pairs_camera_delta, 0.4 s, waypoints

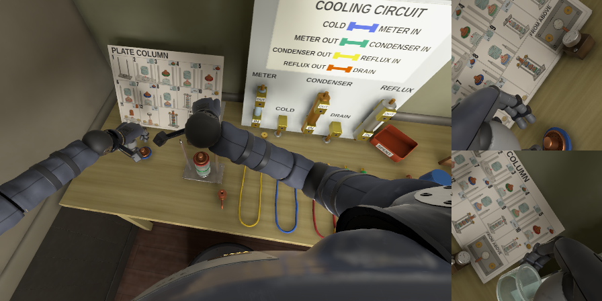R -54 -82 633, 15 27 95, -23 -93 30, 49, tips 14 12 124, 24 75 125, 6 75 125, -10 43 56, -22 42 51. L -325 -26 784, -16 38 91, -39 82 -41, 29, tips 15 -25 124, 24 -69 126, 7 -69 125, -10 -40 66, -21 -39 60. Base. Head -15 60. Camera 753, 0 -51 -86

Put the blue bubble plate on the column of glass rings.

R: position x=-32 y=+68 z=+39 rotation rx=+0.0 ry=-4.6 rz=-7.5 grip=-15 thumb thumb_x=+1 thumb_y=+18 thumb_z=-2 index index_x=-1 index_y=-9 index_z=-2 middle middle_x=+1 middle_y=-9 middle_z=-3 ring ring_x=+0 ring_y=-1 ring_z=+0 little little_x=+0 little_y=+0 little_z=+0 | L: position x=-9 y=+5 z=+21 rotation rx=+0.5 ry=+0.1 rz=+0.1 grip=-1 thumb thumb_x=+0 thumb_y=+0 thumb_z=+0 middle middle_x=+0 middle_y=+0 middle_z=+0 ring ring_x=+0 ring_y=+0 ring_z=+0 little little_x=+0 little_y=+0 little_z=+0 | head pan=-0.1 tilt=-0.1
